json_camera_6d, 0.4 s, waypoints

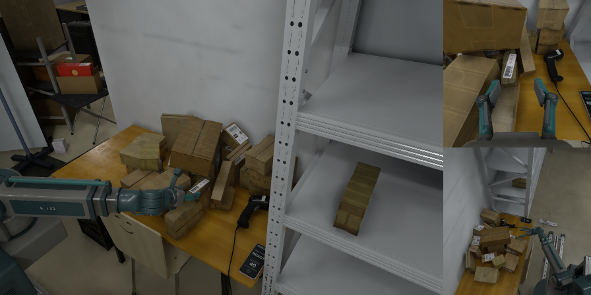R -126 173 1219, 43 -1 90, 87 27 -42, 65. Base. Camera 1053, -3 -82 -58
{"arm": {"position": [-0.126, 0.173, 1.219], "rotation": [0.241, -0.963, -0.122, 0.868, 0.270, -0.416], "gripper": 0.065}, "base": [0.000, 0.000, 0.000]}

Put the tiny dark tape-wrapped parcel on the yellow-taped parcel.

{"arm": {"position": [-0.133, 0.181, 1.236], "rotation": [0.242, -0.963, -0.119, 0.868, 0.270, -0.416], "gripper": 0.065}, "base": [0.000, 0.000, 0.000]}
